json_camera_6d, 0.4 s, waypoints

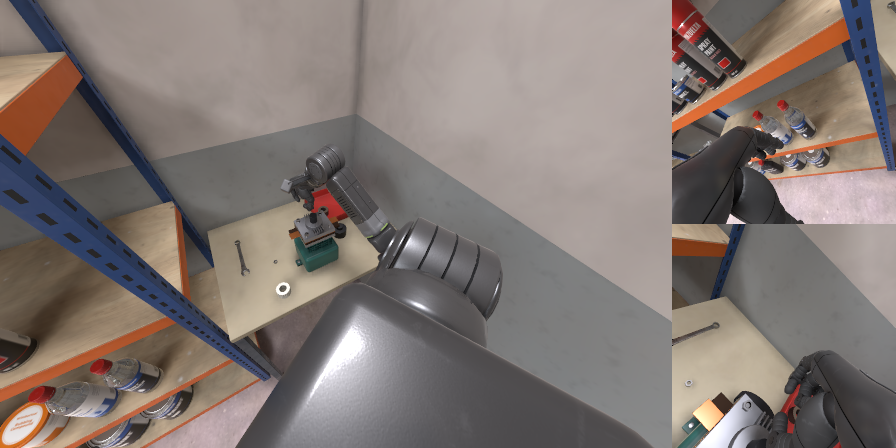R -105 -60 711, 0 68 74, -67 -55 50, 13, tips 18 28 106, 17 67 108, 6 44 74, -10 41 66, -21 39 59. L -394 438 375, 0 67 74, 80 44 -40, 96, tips 15 12 123, 21 -106 124, 4 -106 125, -13 -107 122, -28 -104 102. Base. Head -58 47. Camera 715, 0 -68 -74
{"right": {"position": [-0.105, -0.060, 0.711], "rotation": [-0.742, 0.494, -0.454, -0.671, -0.548, 0.500], "gripper": 0.013, "thumb": [0.018, 0.028, 0.106], "index": [0.017, 0.067, 0.108], "middle": [0.006, 0.044, 0.074], "ring": [-0.010, 0.041, 0.066], "little": [-0.021, 0.039, 0.059]}, "left": {"position": [-0.394, 0.438, 0.375], "rotation": [0.598, -0.592, 0.541, 0.802, 0.442, -0.402], "gripper": 0.096, "thumb": [0.015, 0.012, 0.123], "index": [0.021, -0.106, 0.124], "middle": [0.004, -0.106, 0.125], "ring": [-0.013, -0.107, 0.122], "little": [-0.028, -0.104, 0.102]}, "base": [0.000, 0.000, 0.000], "head": [-1.013, 0.827]}

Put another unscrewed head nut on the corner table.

{"right": {"position": [-0.054, -0.065, 0.737], "rotation": [-0.629, 0.575, -0.523, -0.777, -0.462, 0.427], "gripper": 0.013, "thumb": [0.017, 0.027, 0.106], "index": [0.017, 0.067, 0.108], "middle": [0.006, 0.044, 0.074], "ring": [-0.010, 0.041, 0.066], "little": [-0.021, 0.039, 0.059]}, "left": {"position": [-0.393, 0.438, 0.375], "rotation": [0.597, -0.591, 0.542, 0.802, 0.442, -0.402], "gripper": 0.096, "thumb": [0.015, 0.012, 0.123], "index": [0.021, -0.106, 0.124], "middle": [0.004, -0.106, 0.125], "ring": [-0.013, -0.107, 0.122], "little": [-0.028, -0.104, 0.102]}, "base": [0.000, 0.000, 0.000], "head": [-1.012, 0.826]}
